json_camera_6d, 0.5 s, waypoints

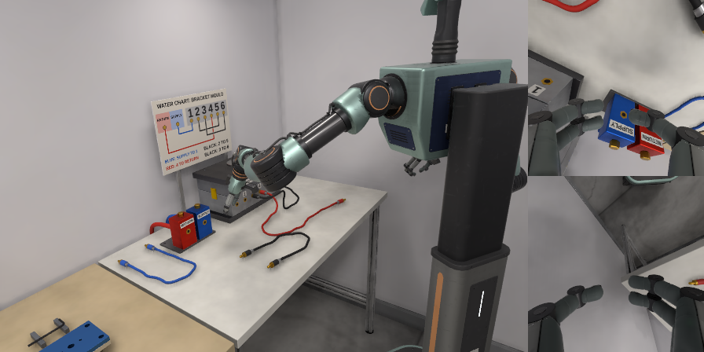R 660 -13 1536, -4 76 65, -93 21 -30, 30, tips 0 -24 129, 12 23 130, -12 23 131. L -135 118 1351, -32 80 52, -22 47 -86, 30, tips 0 24 130, 12 -23 131, -12 -23 130. Base. Camera 689, -6 -94 -34
{"right": {"position": [0.660, -0.013, 1.536], "rotation": [0.361, 0.617, -0.699, -0.932, 0.205, -0.300], "gripper": 0.030, "thumb": [0.000, -0.024, 0.129], "index": [0.012, 0.023, 0.130], "middle": [-0.012, 0.023, 0.131]}, "left": {"position": [-0.135, 0.118, 1.351], "rotation": [0.924, 0.382, -0.026, -0.218, 0.468, -0.857], "gripper": 0.030, "thumb": [0.000, 0.024, 0.130], "index": [0.012, -0.023, 0.131], "middle": [-0.012, -0.023, 0.130]}, "base": [0.000, 0.000, 0.000]}

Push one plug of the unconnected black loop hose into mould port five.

{"right": {"position": [0.660, -0.013, 1.536], "rotation": [0.361, 0.617, -0.699, -0.932, 0.205, -0.300], "gripper": 0.030, "thumb": [0.000, -0.024, 0.129], "index": [0.012, 0.023, 0.130], "middle": [-0.012, 0.023, 0.131]}, "left": {"position": [-0.102, 0.171, 1.296], "rotation": [0.892, 0.120, 0.436, 0.336, 0.471, -0.816], "gripper": 0.030, "thumb": [0.000, 0.025, 0.130], "index": [0.012, -0.023, 0.131], "middle": [-0.012, -0.023, 0.130]}, "base": [0.000, 0.000, 0.000]}
